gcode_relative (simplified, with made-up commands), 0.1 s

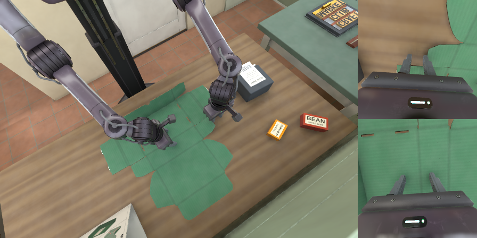R 527 -1 17, 0 34 -94, 100 0 0, 60. L 565 213 22, 0 1 -100, 0 -100 -1, 28. Base. Camera 786 -40 732, -39 15 -91, 54 84 -9

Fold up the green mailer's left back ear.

T1 G91 G1 X0.0 Y0.0 Z0.0 A0.0 B0.0 C0.0 S60.1
T2 G91 G1 X-0.3 Y-3.9 Z10.5 A0.0 B0.0 C0.0 S29.9
